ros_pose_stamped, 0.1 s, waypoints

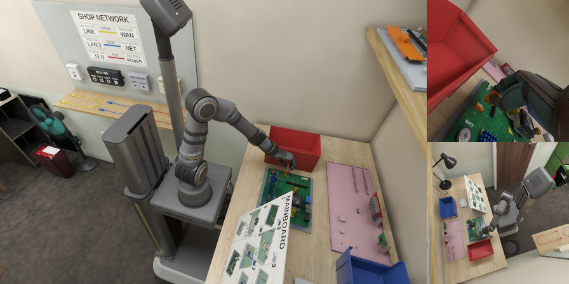R 415 223 78, 27 0 -96, 96 -2 27, 0, tips 13 33 103, 20 46 105, 6 46 105. Base. Camera 320 -460 839, -25 68 -69, 95 32 -3
pose: {position: {x: 0.4147, y: 0.2233, z: 0.0784}, orientation: {x: 0.709, y: 0.692, z: 0.095, w: 0.095}}
gripper: {position: 0.0001}
thumb: {thumb_x: 0.0131, thumb_y: 0.0333, thumb_z: 0.1034}
index: {index_x: 0.0205, index_y: 0.0458, index_z: 0.1052}
middle: {middle_x: 0.0058, middle_y: 0.0463, middle_z: 0.1048}
base: {forward: 0.0000, left: 0.0000, turn_left: 0.000}

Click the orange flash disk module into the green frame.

pose: {position: {x: 0.4141, y: 0.2252, z: 0.0704}, orientation: {x: 0.709, y: 0.692, z: 0.093, w: 0.094}}
gripper: {position: 0.0000}
thumb: {thumb_x: 0.0201, thumb_y: 0.0715, thumb_z: 0.0762}
index: {index_x: 0.0148, index_y: 0.0244, index_z: 0.0928}
middle: {middle_x: 0.0034, middle_y: 0.0257, middle_z: 0.0914}
base: {forward: 0.0000, left: 0.0001, turn_left: 0.000}
